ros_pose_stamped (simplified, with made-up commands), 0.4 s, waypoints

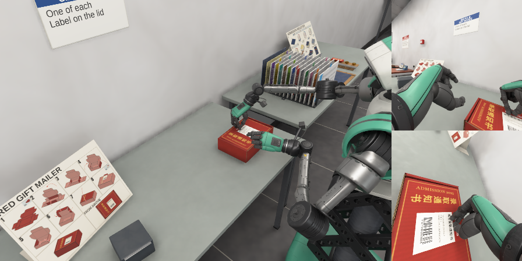R 635 -50 91, -2 -3 -100, 61 79 -3, 0, tips 9 35 121, 24 47 125, 5 48 125, -10 40 66, -22 39 60. L 482 108 189, 87 -22 -45, -48 -63 -61, 26, tips 15 -18 124, 15 -75 125, 6 -44 74, -10 -41 66, -21 -39 59. Base. Camera 97 1002 930, 50 -63 -59, -81 -59 -6
right_pose: {position: {x: 0.6349, y: -0.0497, z: 0.0909}, orientation: {x: -0.323, y: -0.946, z: 0.017, w: 0.004}}
right_gripper: {position: 0.0000}
right_thumb: {thumb_x: 0.0094, thumb_y: 0.0347, thumb_z: 0.1210}
right_index: {index_x: 0.0235, index_y: 0.0474, index_z: 0.1248}
right_middle: {middle_x: 0.0045, middle_y: 0.0485, middle_z: 0.1246}
right_ring: {ring_x: -0.0101, ring_y: 0.0405, ring_z: 0.0662}
right_little: {little_x: -0.0216, little_y: 0.0386, little_z: 0.0598}
left_pose: {position: {x: 0.4822, y: 0.1078, z: 0.1893}, orientation: {x: -0.747, y: 0.408, z: -0.508, w: 0.132}}
left_gripper: {position: 0.0261}
left_thumb: {thumb_x: 0.0146, thumb_y: -0.0184, thumb_z: 0.1245}
left_index: {index_x: 0.0153, index_y: -0.0753, index_z: 0.1251}
left_middle: {middle_x: 0.0064, middle_y: -0.0436, middle_z: 0.0741}
left_ring: {ring_x: -0.0099, ring_y: -0.0405, ring_z: 0.0662}
left_little: {little_x: -0.0210, little_y: -0.0393, little_z: 0.0594}
base: {forward: 0.0000, left: 0.0000, turn_left: 0.000}

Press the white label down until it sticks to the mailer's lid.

right_pose: {position: {x: 0.6315, y: -0.0652, z: 0.0982}, orientation: {x: -0.324, y: -0.946, z: 0.021, w: 0.009}}
right_thumb: {thumb_x: 0.0145, thumb_y: 0.0557, thumb_z: 0.1123}
right_index: {index_x: 0.0200, index_y: 0.0370, index_z: 0.1190}
right_middle: {middle_x: 0.0040, middle_y: 0.0387, middle_z: 0.1185}
right_ring: {ring_x: -0.0100, ring_y: 0.0405, ring_z: 0.0637}
right_little: {little_x: -0.0205, little_y: 0.0387, little_z: 0.0567}
left_pose: {position: {x: 0.4831, y: 0.1077, z: 0.1892}, orientation: {x: -0.747, y: 0.408, z: -0.508, w: 0.132}}
left_gripper: {position: 0.0256}
left_thumb: {thumb_x: 0.0145, thumb_y: -0.0185, thumb_z: 0.1244}
left_middle: {middle_x: 0.0064, middle_y: -0.0436, middle_z: 0.0742}
left_ring: {ring_x: -0.0099, ring_y: -0.0406, ring_z: 0.0664}
left_little: {little_x: -0.0215, little_y: -0.0395, little_z: 0.0589}
